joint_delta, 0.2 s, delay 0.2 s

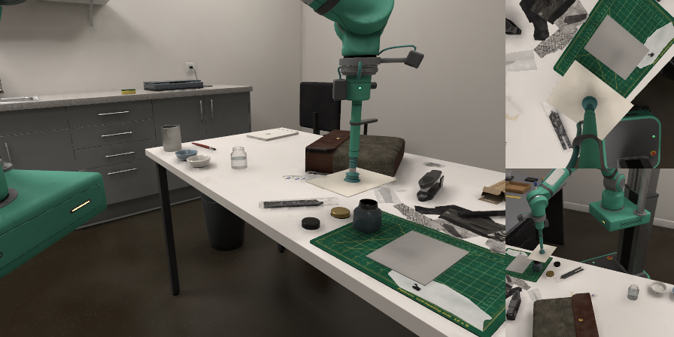R joints -26 39 18 61 -20 73 2, 658 292 101, 0 0 -100, 6 -100 0, 0. Torso joints 509. Camera 598 -353 326, -20 94 -29, 98 20 -3

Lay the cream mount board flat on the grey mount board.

R569611447392476557407500
